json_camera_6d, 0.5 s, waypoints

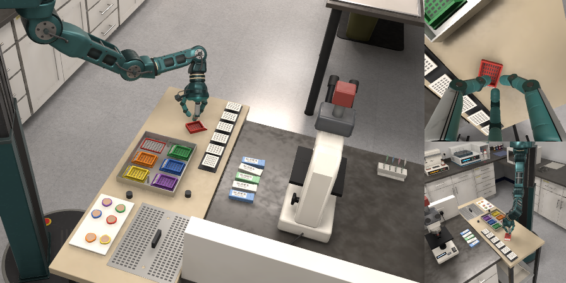R -74 -106 1893, -12 74 66, -19 -67 72, 20, tips 0 -18 152, 16 9 152, -16 9 152. Base. Camera 2136, 8 -74 -66
{"arm": {"position": [-0.074, -0.106, 1.893], "rotation": [-0.974, 0.040, -0.223, -0.191, -0.671, 0.716], "gripper": 0.020, "thumb": [0.000, -0.018, 0.152], "index": [0.016, 0.009, 0.152], "middle": [-0.016, 0.009, 0.152]}, "base": [0.000, 0.000, 0.000]}

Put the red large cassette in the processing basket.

{"arm": {"position": [-0.076, -0.116, 1.905], "rotation": [-0.903, 0.226, -0.365, -0.421, -0.631, 0.651], "gripper": 0.020, "thumb": [0.000, -0.019, 0.152], "index": [0.015, 0.009, 0.152], "middle": [-0.015, 0.009, 0.152]}, "base": [0.000, 0.000, 0.000]}
